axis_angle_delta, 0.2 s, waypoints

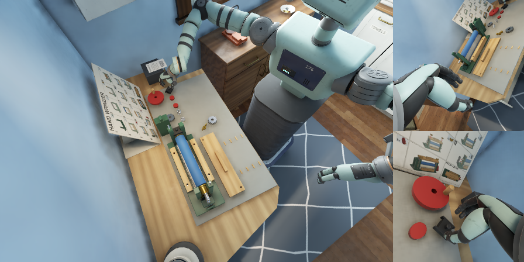R 474 -508 65, 0 0 -100, 42 -91 0, 43, tips 13 12 105, 18 67 105, 3 67 105. L 451 311 316, 0 0 -100, -76 65 0, 41, tips 13 -12 105, 18 -66 106, 3 -65 105. Base. Camera 798 158 875, -27 -37 -89, -73 68 -6

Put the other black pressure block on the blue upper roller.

right position: -0.1 0.0 -0.3; rotation: -0.36 -0.03 -0.93 0.5; gripper: 4.3; thumb: 0.0 0.0 0.0; index: 0.0 0.0 0.0; middle: 0.0 0.0 0.0
left position: 0.0 0.0 0.0; gripper: 4.1; thumb: 0.0 0.0 0.0; index: 0.0 -0.1 0.0; middle: 0.0 0.0 0.0
base: 0.0 0.0 0.0
